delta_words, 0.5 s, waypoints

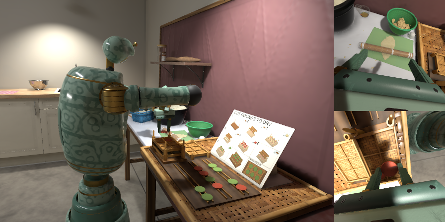R -7 376 1203, -1 100 -3, -93 -1 -36, 44. L -61 360 1586, 70 64 31, 40 1 -92, 110. Base. Camera 563, 1 21 98, 100 -3 0

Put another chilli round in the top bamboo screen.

R left 27 down 60 away 50 tipaway 1 close 1 L tipaway 0 B500500500
